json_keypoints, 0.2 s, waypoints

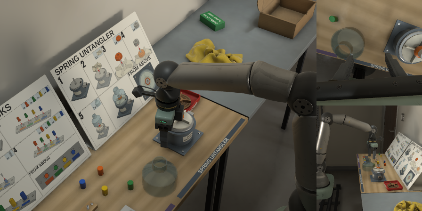R 475 56 148, 1 0 -100, 38 -92 1, 66. Camera -45 836 1125, 42 -60 -68, -82 -58 0
{"arm": {"points": [474.4, 56.2, 267.7, 458.5, 95.5, 147.4, 491.7, 15.9, 148.0]}}

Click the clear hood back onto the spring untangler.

{"arm": {"points": [461.3, 101.5, 267.6, 441.4, 140.1, 147.7, 481.4, 63.7, 147.5]}}
